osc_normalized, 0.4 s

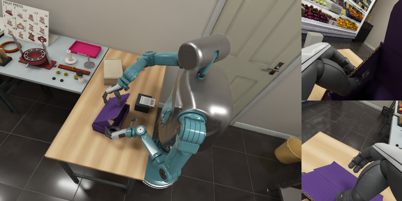R 451 19 240, -14 37 -92, 99 2 -15, 57, tips 15 11 124, 21 83 125, 4 83 125. L 455 114 99, 82 -45 -35, -48 -88 -2, 0, tips 18 -38 123, 22 -51 125, 4 -50 124. Base. Camera 247 605 1070, -2 -63 -77, -97 -18 16

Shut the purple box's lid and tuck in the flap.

[-0.150, 0.026, -0.222, -0.003, -0.192, 0.001, -0.18, 0.000, 0.000, 0.000, 0.000, 0.000, 0.000, 0.000, 0.000, 0.000, 0.000, 0.000, 0.000, 0.000, 0.000, 0.000, 1.00, 0.000, 0.000, 0.000, 0.000, 0.000, 0.000, 0.000, 0.000, 0.000, 0.000, 0.000, 0.000]
